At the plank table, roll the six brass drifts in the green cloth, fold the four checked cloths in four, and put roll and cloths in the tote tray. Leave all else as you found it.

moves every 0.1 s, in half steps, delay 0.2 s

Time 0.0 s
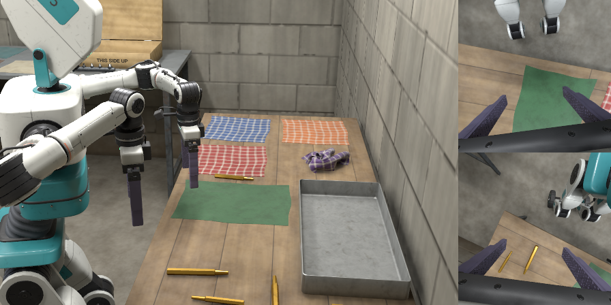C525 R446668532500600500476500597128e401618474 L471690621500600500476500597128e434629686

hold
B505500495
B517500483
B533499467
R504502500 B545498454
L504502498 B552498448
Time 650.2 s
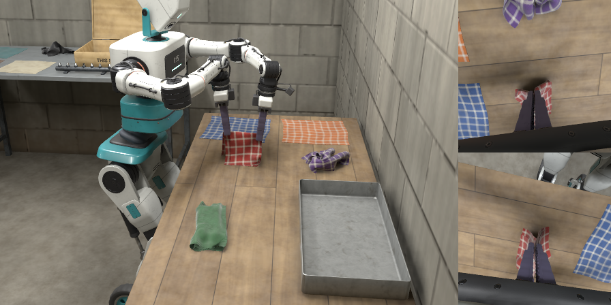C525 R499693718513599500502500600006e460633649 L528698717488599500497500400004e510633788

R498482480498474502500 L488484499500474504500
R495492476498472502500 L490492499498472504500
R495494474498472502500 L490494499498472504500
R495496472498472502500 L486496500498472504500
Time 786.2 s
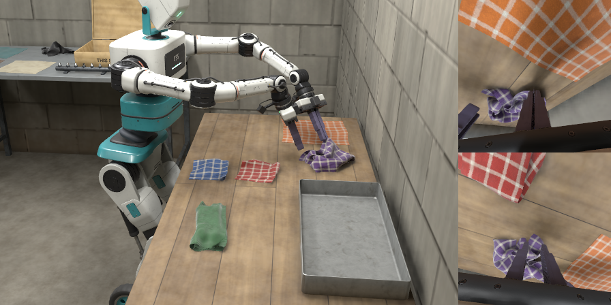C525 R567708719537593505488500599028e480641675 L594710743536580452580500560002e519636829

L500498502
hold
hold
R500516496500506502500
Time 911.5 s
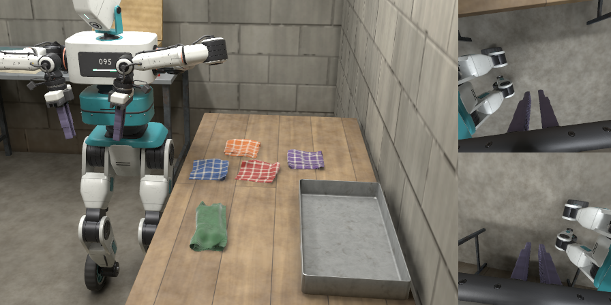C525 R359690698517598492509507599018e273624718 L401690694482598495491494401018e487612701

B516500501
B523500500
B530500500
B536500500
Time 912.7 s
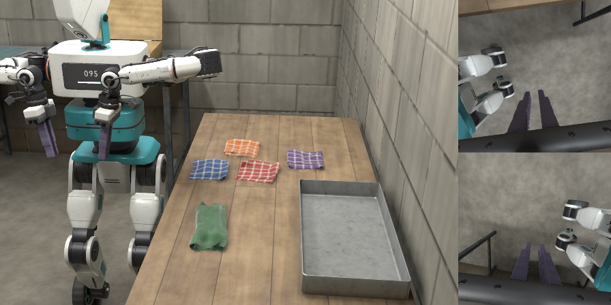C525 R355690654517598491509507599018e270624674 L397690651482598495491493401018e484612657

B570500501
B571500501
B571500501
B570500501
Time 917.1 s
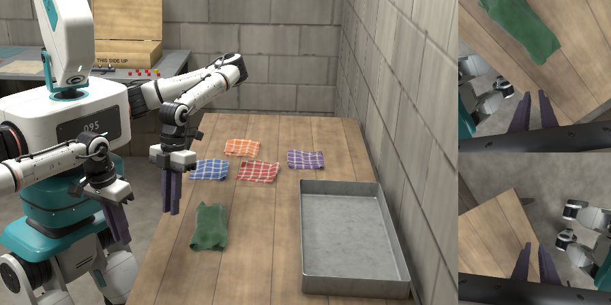C525 R439690533516598510419507558018e379624470 L464690568495598482581493442018e502612646

B510500569
B509500565
B508500561
B507501556
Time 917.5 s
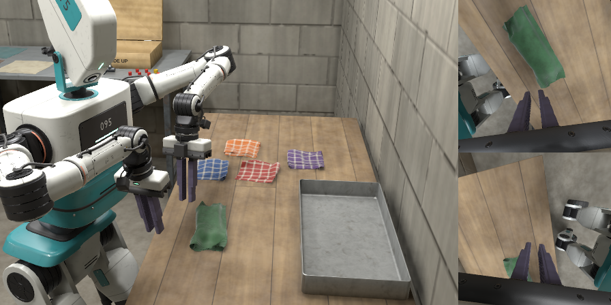C525 R457690546513598514408507539018e412624471 L473690585499598481592493462018e492612670

B507501551
B506500546
R500500498 B505500540
B505500533
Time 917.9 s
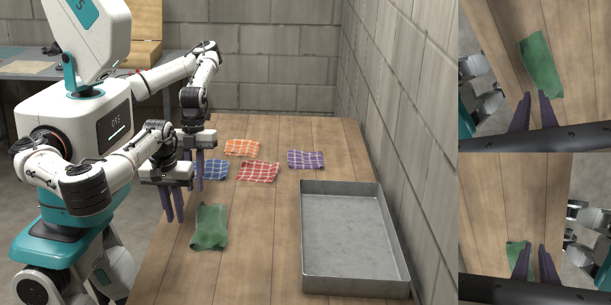C525 R468690558510598516403507522018e437624476 L477690600503598482597493478018e481612686

B504500527
B503500521
L500500498 B502500514
R498500498 B501500507
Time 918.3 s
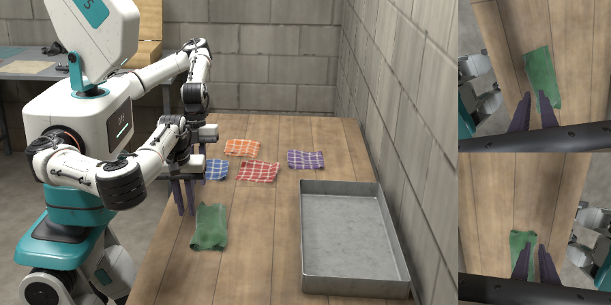C525 R474690566509598517401507511018e452624481 L479690608505598482599493489018e473612695

hold
hold
hold
hold
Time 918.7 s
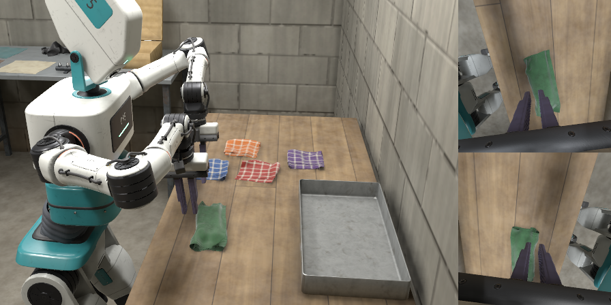C525 R475690568508598517401507508018e456624483 L479690611505598482599493492018e471612697

B504500498
B515500492
B525500487
B525500487
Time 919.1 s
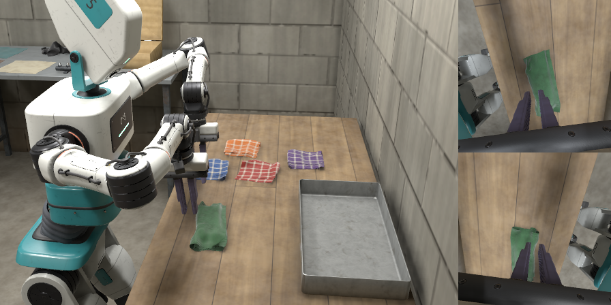C525 R475690568509598517401507509018e456624483 L479689610505598482599493491018e472612697

B515500492
hold
hold
hold
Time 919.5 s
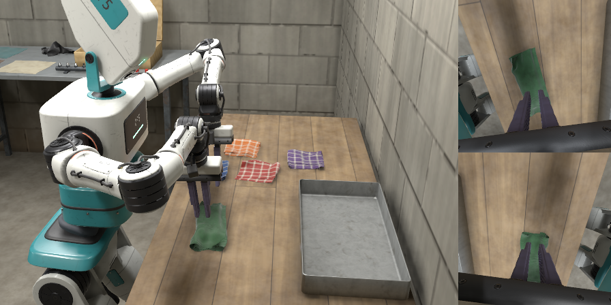C525 R485690564509598517401507512018e461624480 L490690606504598482599494488018e485612693

hold
hold
hold
R501504508500498500540 L500504502500498500540
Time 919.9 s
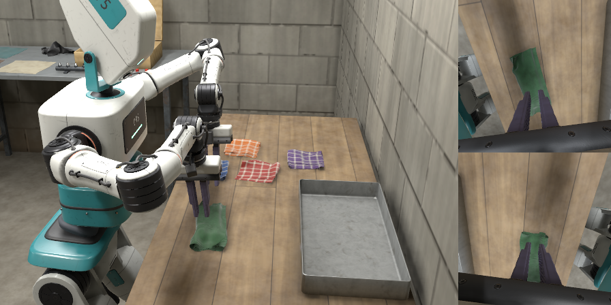C525 R484690564509598517401507512018e461624480 L489690607504598482599493488018e484612693

R504510518500498502540 L500510502498498502540
R505514526498496502540 L498514504496496502540
R504518532498494502540 L498516504496494502540
R505524542498494502540 L497522506496494502540
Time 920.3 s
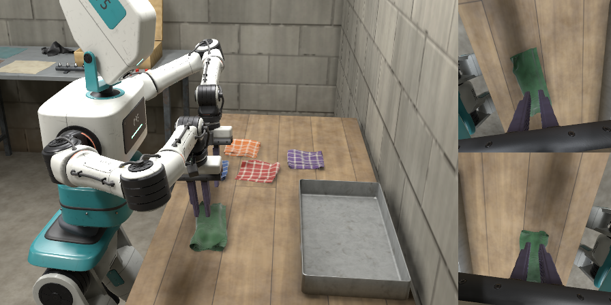C525 R484691567508598517401506511030e462625481 L489691607504598481599494489019e484613694

R510528549498492504540 L497528508495492505540
R510530555498490504538 L497530508493492505540
R509532557498490504500 L499532508493492505529
R508536555498490504500 L499534508493490505500
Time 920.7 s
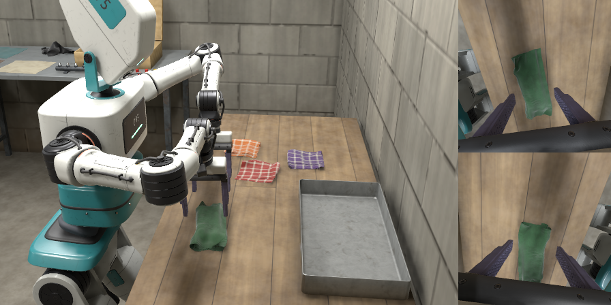C525 R486697576504599515400503505110e470627490 L488696608502597478600497495100e483617697

R508540549498490504500e529518557 L497538508495490505500
R506546538e519516542 L497544506496494502500
R505550526500498500500 L498552504498498500500e502522504
R502548514 L500550502e507518495
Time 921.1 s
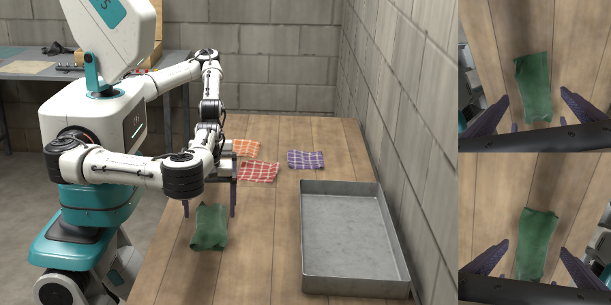C525 R488705588499599514400500497118e478631503 L488704610500596473600500502118e482623701

R500542504 L500542500e508516497
R500536500 L498536500e506516497
R500528500 L500530500
R500522500 L500524500
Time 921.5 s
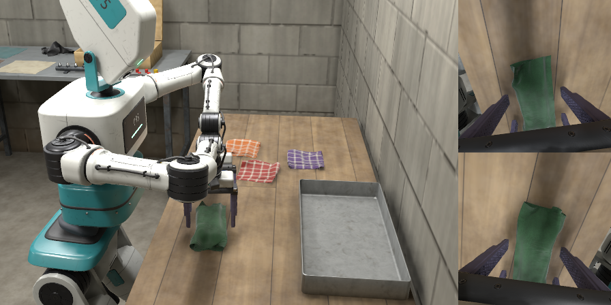C525 R488715591499599513400500497118e480635508 L487715611501596473600500502118e483628701

R500518500 L500518500
R500512500 L502510500
hold
hold
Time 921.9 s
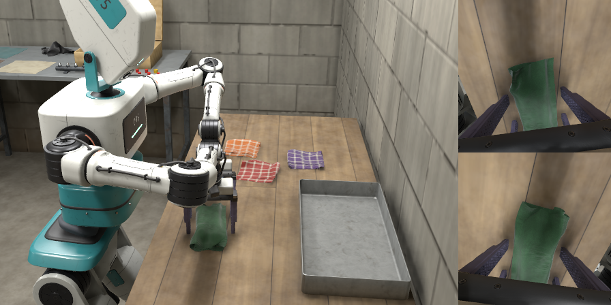C525 R488720591500599514400500497118e480638508 L487720611501596473600500502118e484630700

hold
R508498499500500500497 L506500501500500500497
R514498498500500500496 L512498501500498500496
R516500500 L516498500
R514500500 L514500500
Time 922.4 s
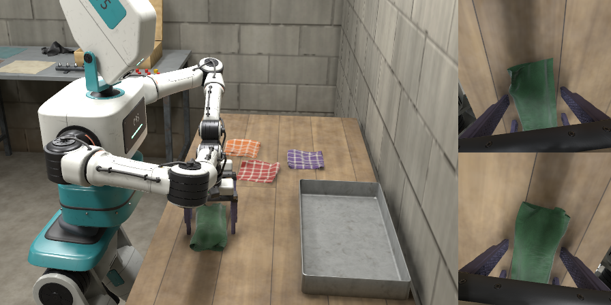C525 R489720591500599514400500497118e480638508 L488720611501596473600500502118e484631700

L508500499
L502500500500500500497
R500500500
R500500500500500500497 L500500500500500500497
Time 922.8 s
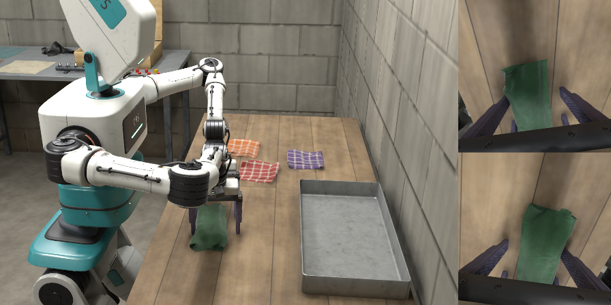C525 R491720591500599514400500497118e480639508 L491720611501596473600500503114e484631700

hold
R500500500500500500497 L502500500500500500497
hold
R500500500500500500497 L500500500500500500497
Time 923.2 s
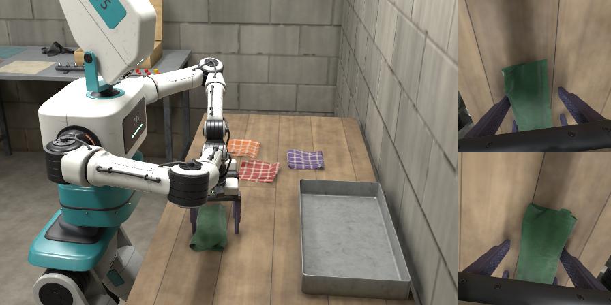C525 R491720591500599514400500497111e480639508 L491720611501596473600500503108e484631700

hold
R500500500500500500497 L500500500500500500497
hold
R502500500500500500497 L502500500500500500497
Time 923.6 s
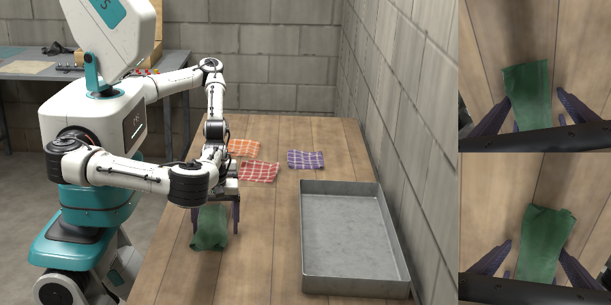C525 R491720591500599514400500497105e480639508 L491720611501596473600500503102e484631700

hold
R502500500500500500497 L500500500500500498497
hold
R500500500500500500497 L500500500500500500497
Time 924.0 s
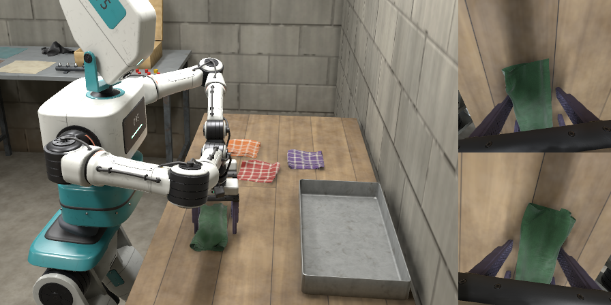C525 R491720591499599514400500497099e480639508 L491720611500596473600500503097e484631700

hold
R500500500500500500497 L502500500500500500497
hold
R502500500500500498497 L500500500500500500497
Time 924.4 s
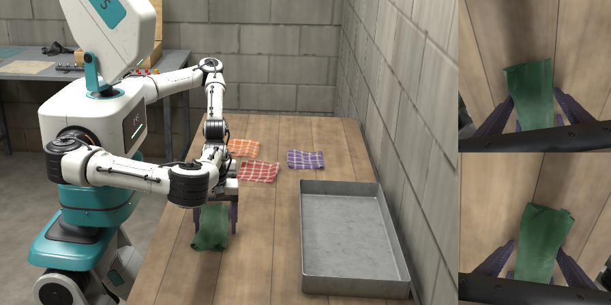C525 R491720591499599514400500497094e480639508 L491720611501596473600500503091e484631700

hold
R500500500500500500497 L500500500500500500497
hold
R502500500500500500497 L502500500500500500497
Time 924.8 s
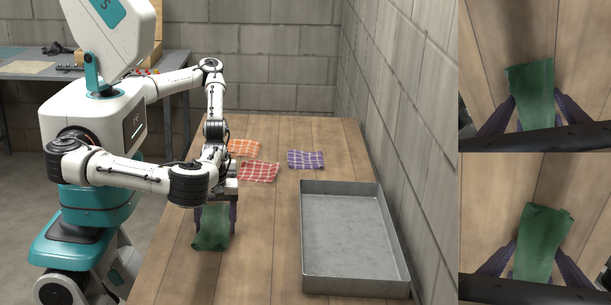C525 R491720591500599514400500497088e480639508 L491720611501596473600500503085e484631700

hold
R502502500500500500497 L502500500500500500497
hold
R500500500500500500497 L500500500500500500497
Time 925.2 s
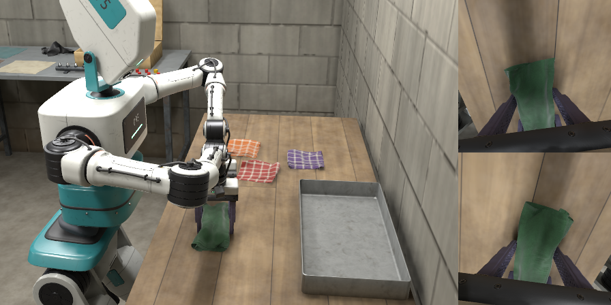C525 R491720591499599514400500497083e480639508 L491720611501596473600500503079e484631700

R500500500
R500500500500500500497 L500500500500500500497
hold
R500500500500500500497 L500500500500500500497
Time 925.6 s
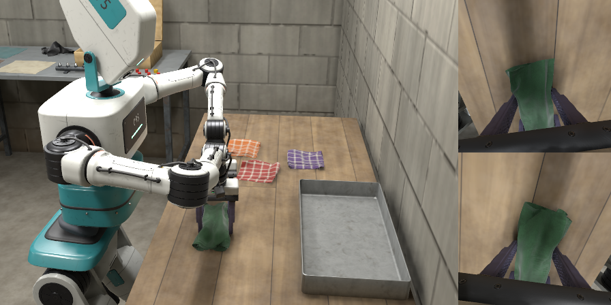C525 R491720591499599514400500497077e480639508 L491720611500596473600500503074e484631700

hold
R500500500500500498497 L500500500500500500497
hold
R500500500500500500497 L500500500500500498497
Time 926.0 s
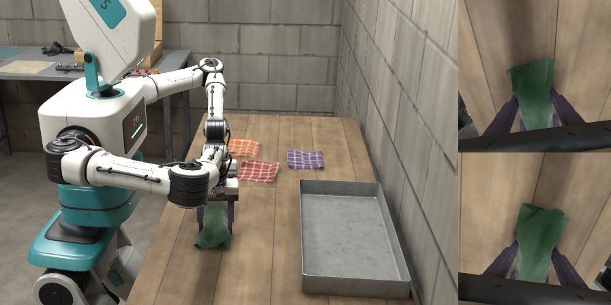C525 R491720591499599514400500497072e480639508 L491720611500596473600500503069e484631700

hold
R502502500500500500497 L498500500500500500497
hold
R500500500500500500497 L500500500500500500497
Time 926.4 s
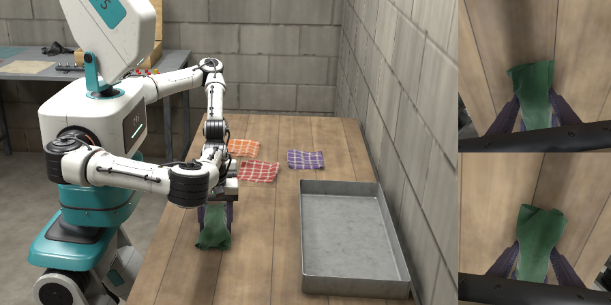C525 R491720591499599514400500497067e480639508 L491720611501596473600500503064e484631700

hold
R500500500500502498497
hold
R500500500500500500497
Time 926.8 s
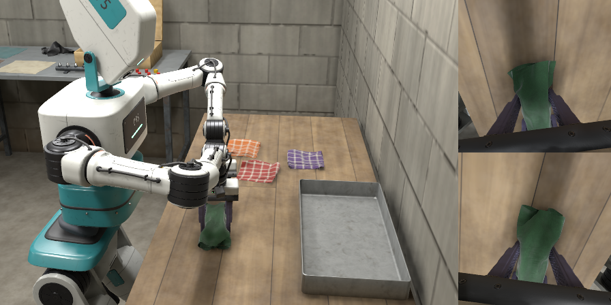C525 R491720591499599514400500497063e480639508 L491720611501596473600500503060e484631700

hold
hold
hold
hold
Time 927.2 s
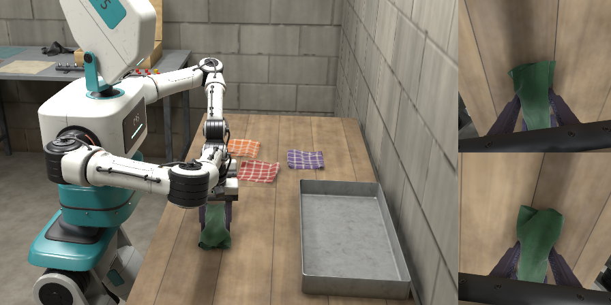C525 R491720591500599514400500497060e480639508 L491720611501596473600500503060e484631700

R500500500500500500496 L500500500500500500496
hold
L500500500500500500506
L500500500500500500506
R500502500500500500496
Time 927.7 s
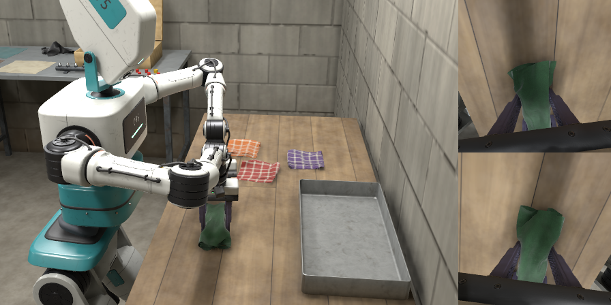C525 R491720591499599514400500497059e480639508 L491720611501596473600500503058e484631700

hold
L500500500500502500506
R502500500500500498506
hold
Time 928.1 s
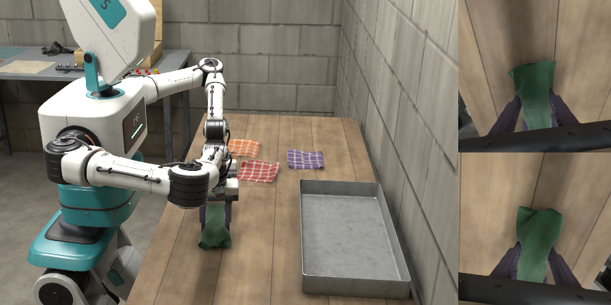C525 R491720591499599514400499497058e480639508 L491720611500596473600500503057e484631700

L500500500500500500506
R502500500500500498506
hold
hold
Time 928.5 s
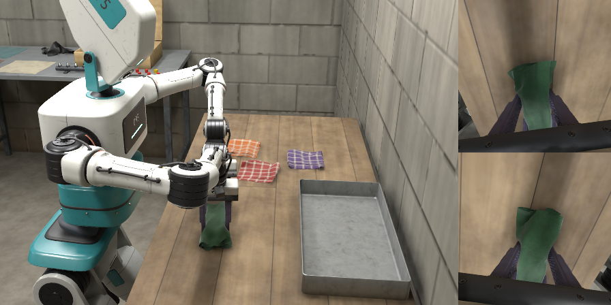C525 R491720591499599514400500497057e480639508 L491719610500596472600500503057e484631700

L500502502500500500506
R502500500500500500506
hold
R500500500500500500506 L500500500500500500506
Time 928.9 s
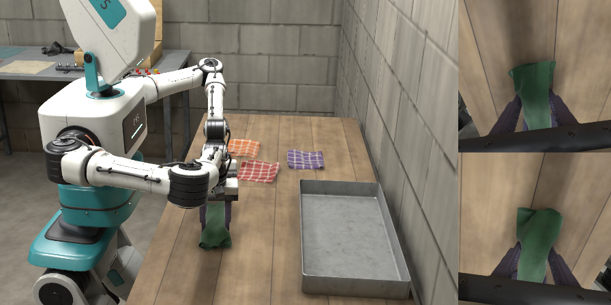C525 R491720591500599514400500497056e480639508 L491720611500596472600501503055e484631700

R500500500500500500506 L500500498500500498506
R500500500500500500506 L500500500500500498506
R500500500500500500506 L500500500500500500506
R500500500500500498506 L500500500500500500506
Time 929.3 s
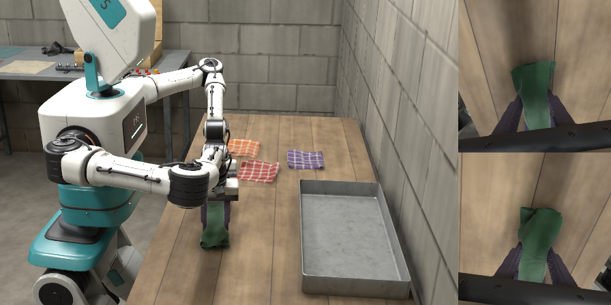C525 R491720591499599514400500497049e480639508 L491720611501596472600500503048e484631700

R500500500500502498506 L500500500500500500506
hold
R502500500500500500506 L500500500500500500506
R502500500500500500506 L500500500500500500506
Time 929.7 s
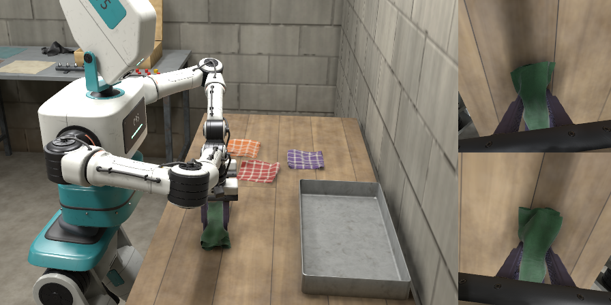C525 R491720591500599514400500497045e480639508 L491720611501596472600500503044e484631700

hold
hold
R502496500 L502494500
R502490500 L502490500
R502486500 L502486500
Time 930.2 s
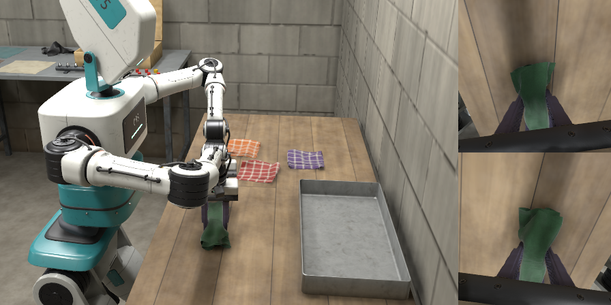C525 R491720591500599514400500497045e480639508 L491720611501596472600500503044e484631700

R502484500 L500484500
R502484500 L500484500
R502484500 L500482500
R502484500
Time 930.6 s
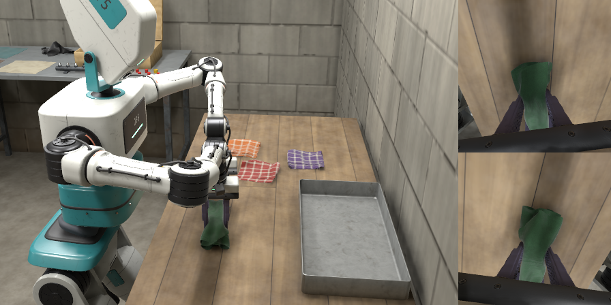C525 R492718591500599514400500497045e480638508 L491717611501596472600500503044e484630701

R500490500500500500506 L500494500500500500506
R500498498500500500506 L500500500500500500506
hold
R498502500500500500496
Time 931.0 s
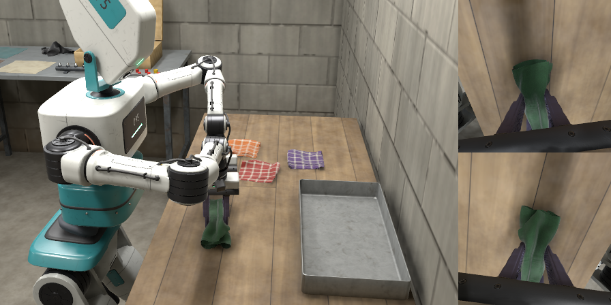C525 R492715591500599514400500497041e480636508 L491715611501596472600500503040e483629701

L500500500500500500496
R500502500500500500496
L500500500500500500496
R500502500500500500496
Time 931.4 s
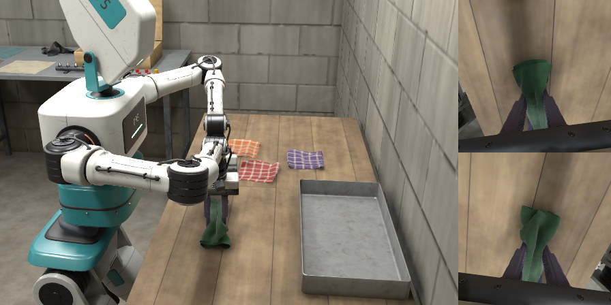C525 R492715591500599514400500497034e480637508 L491715611501596472600500503033e483629701

L502502500500500500496
R500504500500500500496
L500504500500500500496
R500504500500500502496
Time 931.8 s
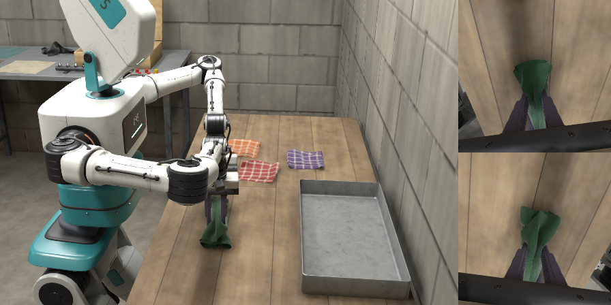C525 R492715591500599514400501497028e480636508 L491715611501596472600500503027e483629701

L498504500500500500496
R500506500500500500496
L498506500500500502496
R498508498500500500496
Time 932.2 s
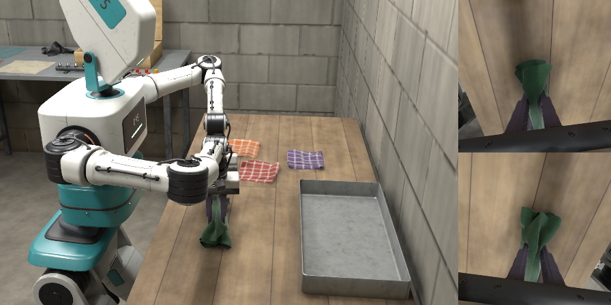C525 R492715591500599514400500497024e480636508 L492715611501596472600499503023e483629701

L498508500500500502496
R500506498498500502496 L498506500500500500496
R500506500
L500506500500500502496
